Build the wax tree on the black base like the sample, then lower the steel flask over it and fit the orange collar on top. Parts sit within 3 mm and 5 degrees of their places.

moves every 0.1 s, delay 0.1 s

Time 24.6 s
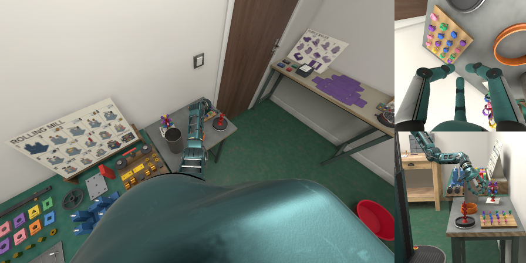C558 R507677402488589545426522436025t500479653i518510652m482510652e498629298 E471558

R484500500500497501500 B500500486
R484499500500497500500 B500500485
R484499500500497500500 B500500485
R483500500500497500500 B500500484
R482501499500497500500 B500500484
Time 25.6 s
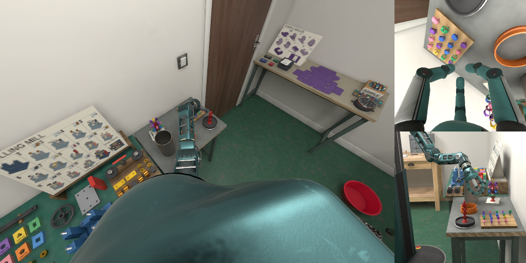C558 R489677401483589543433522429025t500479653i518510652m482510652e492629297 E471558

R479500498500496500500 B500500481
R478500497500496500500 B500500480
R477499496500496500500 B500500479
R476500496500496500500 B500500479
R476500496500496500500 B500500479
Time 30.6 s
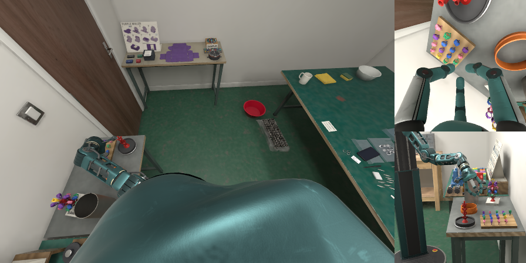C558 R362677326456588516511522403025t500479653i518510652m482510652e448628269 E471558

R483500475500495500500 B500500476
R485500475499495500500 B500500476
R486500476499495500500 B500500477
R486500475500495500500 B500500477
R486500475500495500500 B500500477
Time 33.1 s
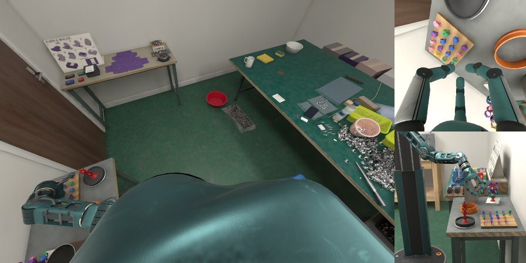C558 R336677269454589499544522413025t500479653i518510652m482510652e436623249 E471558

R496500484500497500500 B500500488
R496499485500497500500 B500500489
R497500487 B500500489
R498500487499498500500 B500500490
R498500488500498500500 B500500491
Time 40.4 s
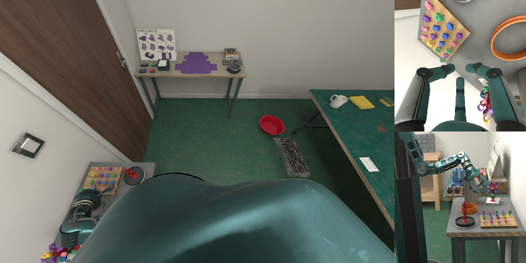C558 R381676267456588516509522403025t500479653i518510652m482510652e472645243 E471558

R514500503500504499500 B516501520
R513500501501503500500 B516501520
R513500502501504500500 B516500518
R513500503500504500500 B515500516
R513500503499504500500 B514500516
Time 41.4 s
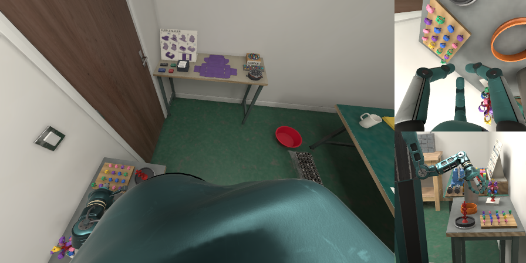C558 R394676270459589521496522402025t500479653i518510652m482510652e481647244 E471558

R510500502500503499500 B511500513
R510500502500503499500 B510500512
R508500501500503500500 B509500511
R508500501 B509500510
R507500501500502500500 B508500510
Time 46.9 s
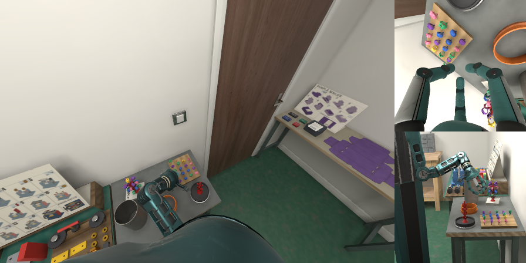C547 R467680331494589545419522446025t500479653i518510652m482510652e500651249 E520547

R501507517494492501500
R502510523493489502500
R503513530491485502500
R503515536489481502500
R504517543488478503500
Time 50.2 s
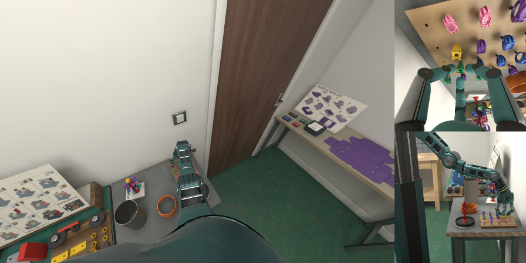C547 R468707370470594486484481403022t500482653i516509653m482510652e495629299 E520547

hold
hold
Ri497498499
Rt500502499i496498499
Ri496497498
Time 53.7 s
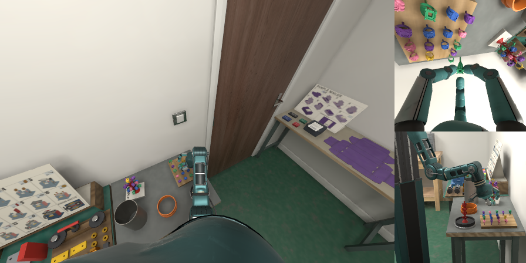C547 R478686356431569521428435475019t500484652i514508653m482510652e506645276 E520547

R513489483491533511500
R513489481491533511500
R514489480492533512500
R515490480492533513500
R516491480492532513500
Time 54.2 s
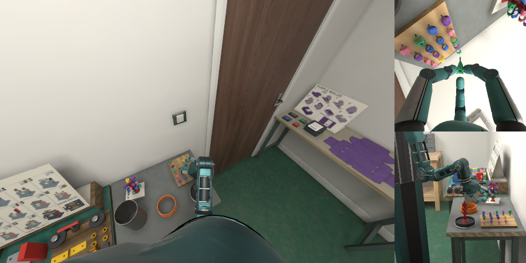C547 R485680347439561550444422526019t500484652i514508653m482510652e507649261 E520547

R517491480492531514500
R518492481492531516500
R519493481491531516500
R519494481491531516500
R520495481491531516500
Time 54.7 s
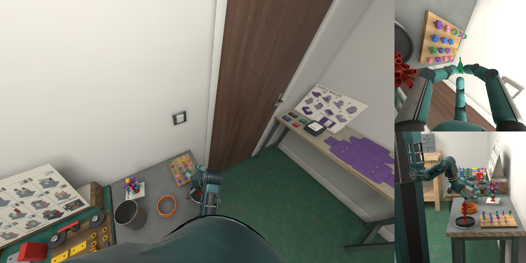C547 R495676338458556571489419558019t500484652i514508653m482510652e507651247 E520547

R520497481491531516500
R521498481490531516500
R522500481489531515500
R522502481489531515500
R521505482488530514500
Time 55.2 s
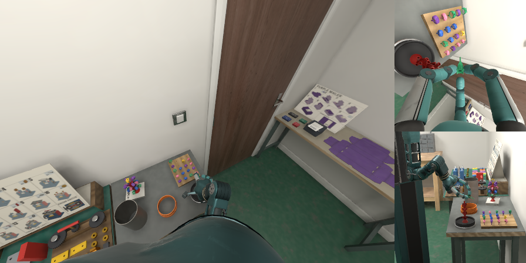C547 R506675328484562577544435561019t500484652i514508653m482510652e505651236 E520547

R519510483487530515500
R516514485486529516500
R512518485485528518500
R508520486484526519500
R504522486484524520500
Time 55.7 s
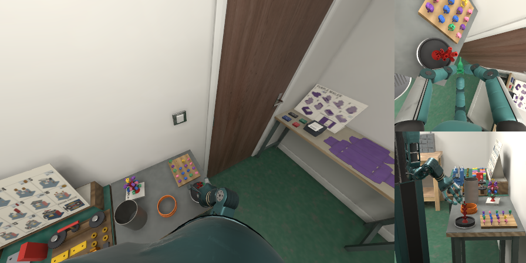C547 R515683318500579561589471536019t500484652i514508653m482510652e502651233 E520547

R501521487484522521500
R498520488485521520500
R497517490486518518500
R496514491488515516500
R496510494491511513500
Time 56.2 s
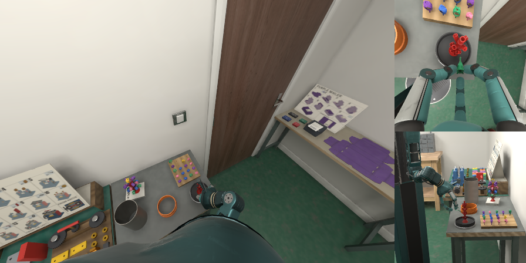C547 R514692312490590542599507508019t500484652i514508653m482510652e502651235 E520547

R496508496493508509500
R497508499495505506500
R498507501497503503500
R498504502
hold
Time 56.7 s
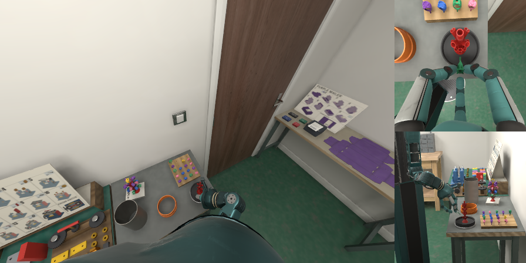C547 R513696311483592534598519496019t500484652i514508653m482510652e502651236 E520547

hold
hold
hold
R500503503501497499500
R499506506501495499500
R499507507501496499500
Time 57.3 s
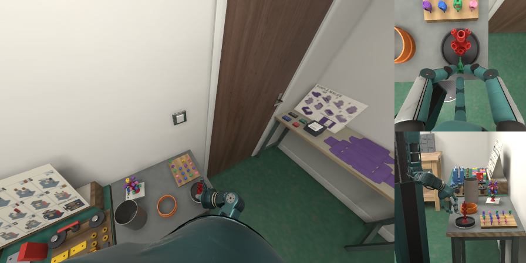C547 R512697312483592535598518498019t500484652i514508653m482510652e502651237 E520547

R499506506
R498505504
R498504503
hold
hold
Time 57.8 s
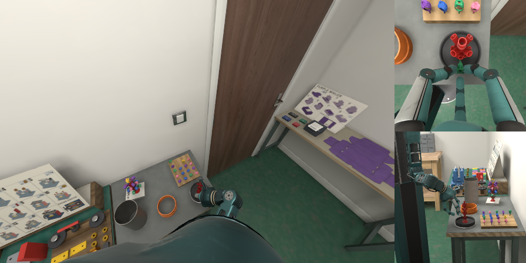C547 R511700314483592535598518501019t500484652i514508653m482510652e504651238 E520547

hold
R499502501
R498504503
R498505503
R499504503
hold
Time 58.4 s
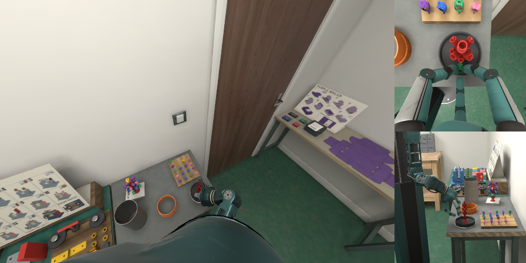C547 R511701315483592535598518501019t500484652i514508653m482510652e504651239 E520547

hold
hold
Rt500500501i501500500
Rt500499500i499500500
Ri501500500m499501500
Rt500499499i501501500m498501500
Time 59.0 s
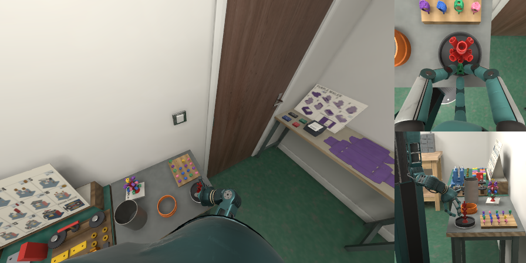C547 R511701316483592535598518501020t500484653i515508653m482510652e504651239 E520547

Rt500498500i502501500m497502500
Rt500497500i503502500m497502500
Rt500496500i503502500
Rt500496500i504502500m499500500
Rm501499500
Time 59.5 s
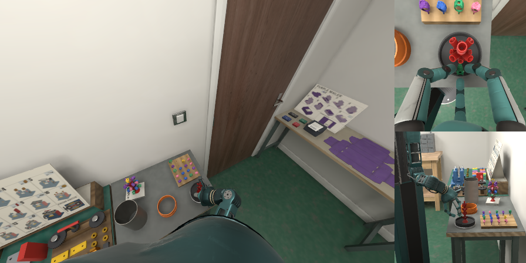C547 R511702316483592535598518501026t500480652i517510653m479512652e504651239 E520547

hold
R500499500t500499500
R500498499
R501496498
R501493497
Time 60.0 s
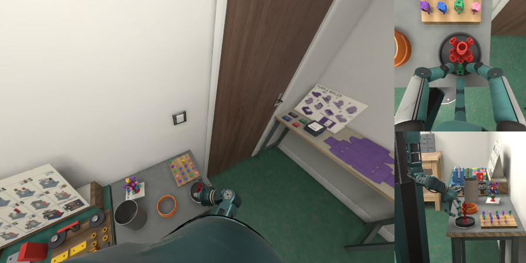C547 R511701315483592535598518501030t500477652i520511653m480512652e504651239 E520547

R502489497
R502485496500499500500
R501480498501498499500
R497473502501498497500
R492468507502496495500
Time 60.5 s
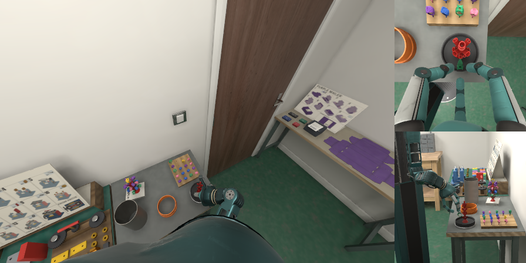C547 R512693314483592536599517502030t500477652i520511653m480512652e504651238 E520547

R488465510503495494500
R482470514503493495500
R476480518502491496500
R471494524499489496500
R466506530497489495500
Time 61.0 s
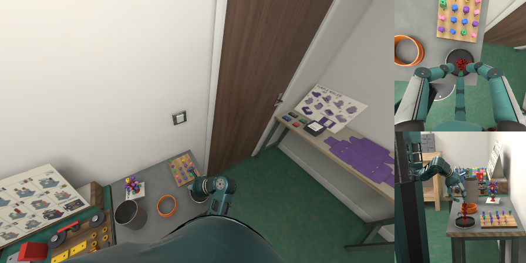C547 R501680322488592536598507517030t500477652i520511653m480512652e507651246 E520547

R463514535495489493500
R461518536493489492500
R460520537491490491500
R460521537489491491500
R461520536488492491500
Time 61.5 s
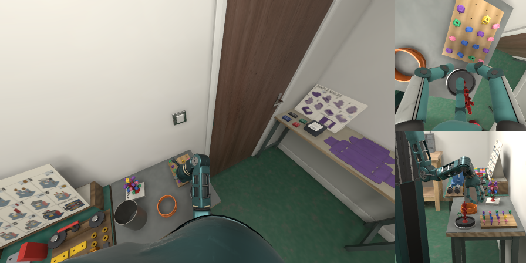C547 R483688338495597523595497532030t500477652i520512653m480512652e506649264 E520547

R462519535489492492500
R466517531490493492500
R470514526492494492500
R476511519495495492500
R481509512497495494500
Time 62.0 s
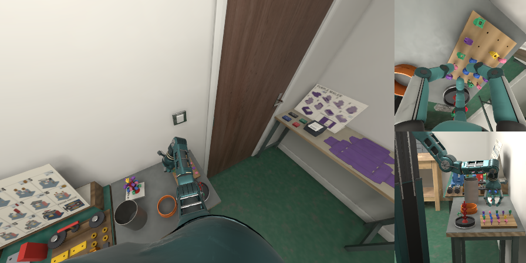C547 R466697353509599506589489545030t500477652i520512653m480512652e494634292 E520547

R488509506498496496500
R496510502
R501508500
R502504499500500500500
R501501500
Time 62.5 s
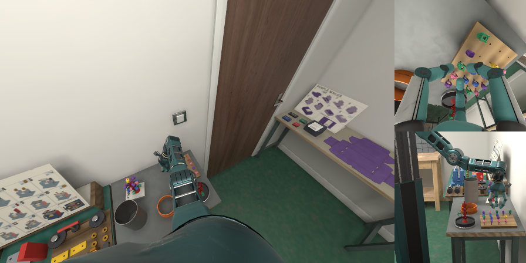C547 R462701356514599504586486549030t500477652i520512653m480512652e488625301 E520547

hold
hold
hold
R499504500500502500500t500501500i497498499m502499499
R499509500500504501500t500505498i493496497m506496497
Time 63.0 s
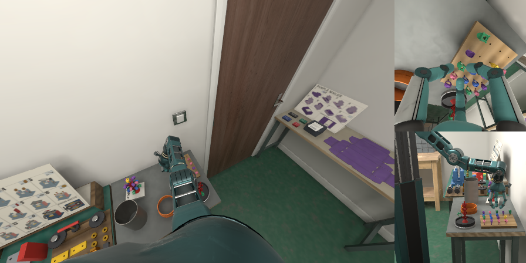C547 R462701356514599504586486549030t500477652i520511653m480512652e488625302 E520547

R500513500500504501500t500501500i498499499m502499500
R501513501t500504499i495497498m505497499
R501511501501501500500t500499501i503502501m498501501
R501508501m498501501
hold
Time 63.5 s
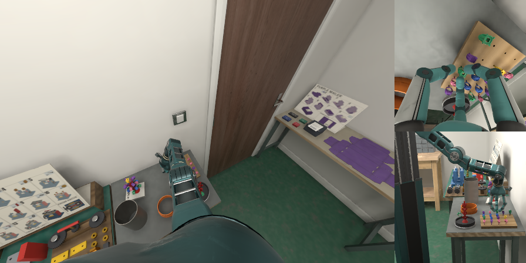C547 R462707356514599503588486545021t500480652i516509651m484509651e488623304 E520547

R501501500i502501501
hold
hold
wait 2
Ri497499500m503499500
hold
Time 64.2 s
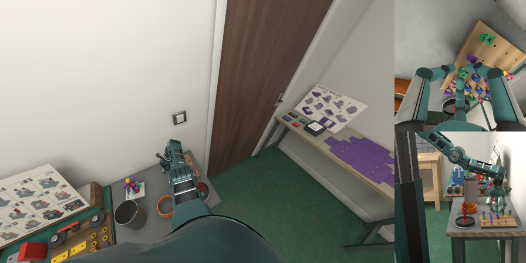C547 R463708356514599504588486545026t500479652i519511652m482511652e488623304 E520547

hold
Ri497498500m503498500
hold
hold
Ri498499500
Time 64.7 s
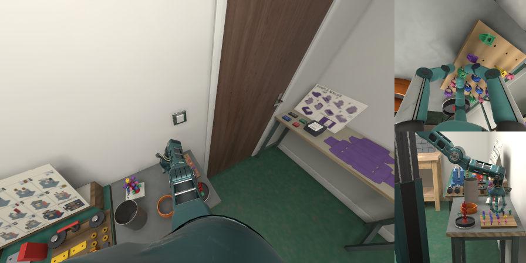C547 R463708356514599504588486545021t500479652i515509653m485509653e488623304 E520547

Ri497498500m502499500
Rm503498500
Ri497498499m504498499
hold
Ri497498498m504498498
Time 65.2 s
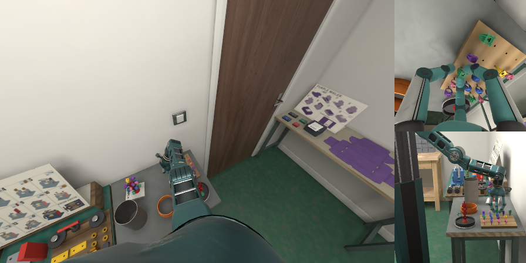C547 R463708356514599504588486545019t500479652i514508653m486508653e488623304 E520547

Rm503498498
hold
R500500499501500500500
R500500499501500501500
R500500499501500501500
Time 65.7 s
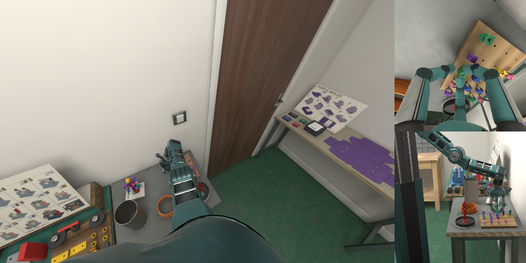C547 R463708356514599504588486545019t500479652i514508653m486508653e488624302 E520547

R501500500501500501500
R501500499502500501500
R501498500
R500497499
R500494501
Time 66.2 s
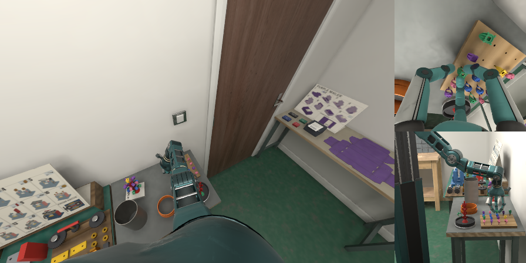C547 R463708356512599506588486545019t500479652i514508653m486508653e489627300 E520547

R500492500
R500487500
R501484500
R502485501501496500500
R504489501503491500500
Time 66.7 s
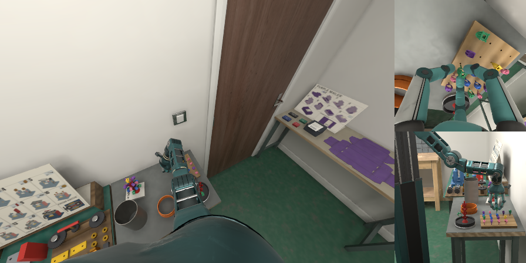C547 R463702356512599507588486545019t500479652i514508653m486508653e490629298 E520547

R506493501505487501500
R508495501506483501500
R510495500508479502500
R511496499509475502500
R513496497511471503500
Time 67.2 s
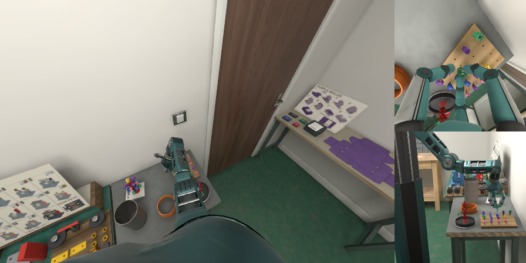C547 R466698357507598518575483564019t500479652i514508653m486508653e493633294 E520547

R515496495512468504500
R518498493512468504500
R520500493513468505500
R523502493515468506500
R527503493516468506500
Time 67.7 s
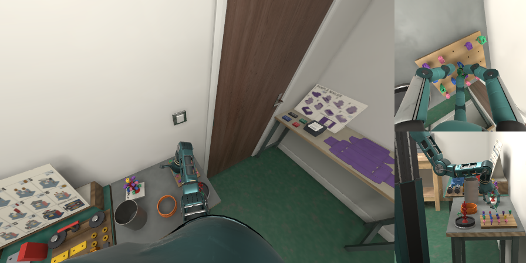C547 R474697355485592537534470589019t500479652i514508653m486508653e499640284 E520547

R529503493515468505500
R529502492514467504500
R529501492512466503500
R528500491510466503500
R529499490509466503500
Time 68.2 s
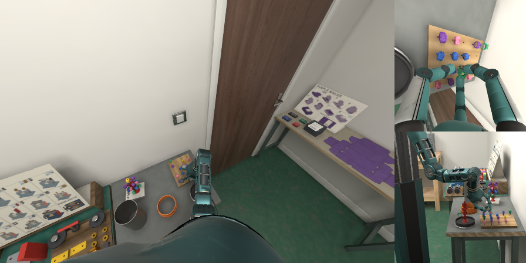C547 R487698351454579541486448584019t500479652i514508653m486508653e508644277 E520547

R530499489509465503500
R531499489510465504500
R531499489511466504500
R529499488512466504500
R525499488512466504500
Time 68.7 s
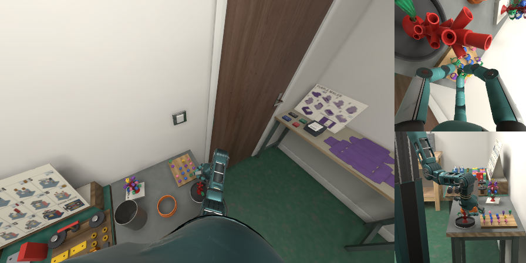C547 R502697345430569518447433553019t500479652i514508653m486508653e517642280 E520547

R521499487511466503500
R518499486511467503500
R516498486510468503500
R515499487508470503500
R514499489506474502500
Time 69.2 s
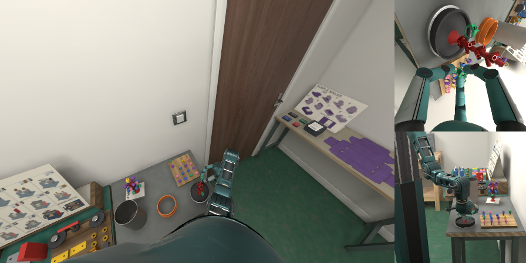C547 R513696338424564487436424503019t500479652i514508653m486508653e522639284 E520547

R512500491505479502500
R510501492504483502500
R507501494504487501500
R503502496502492500500
R499504497501496500500
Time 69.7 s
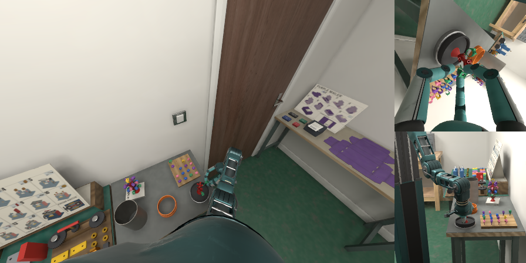C547 R519696332431563465443423472019t500479652i514508653m486508653e524637287 E520547

R497504498
R498502499
hold
hold
hold
R499503499498501499500
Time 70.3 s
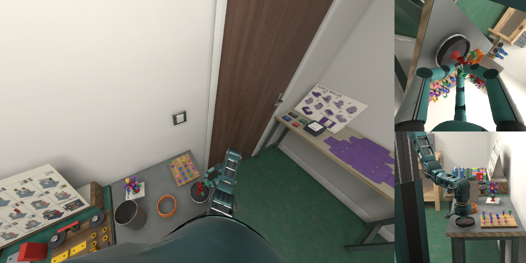C547 R519698331432563464444423471019t500479652i514508653m486508653e524637286 E520547

R497506499497501499500
R496507498497500499500
R496506499
R496505498
R497504498
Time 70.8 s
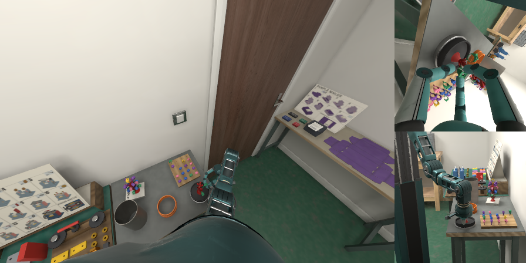C547 R517700331432563462442422474019t500479652i514508653m486508653e524637287 E520547

R498503499
R499501500
hold
hold
R498502499
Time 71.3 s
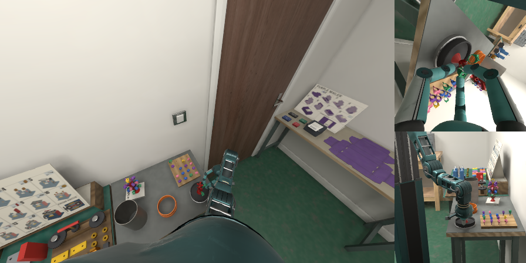C547 R517701330432563462442423474019t500479652i514508653m486508653e523637287 E520547

R497504498
R497504498
R497503499
R498502499
hold
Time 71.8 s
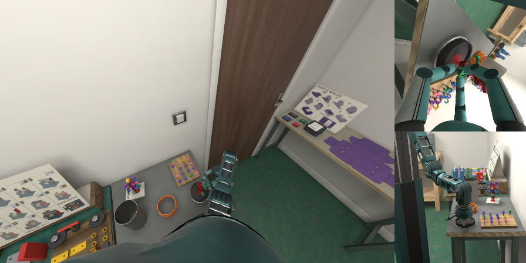C547 R515703330432563462442423474019t500479652i514508653m486508653e522638287 E520547

hold
Ri499500500m501500500
hold
Rt500499500i501500500m499500500
Rt500498500i501501500m498501500
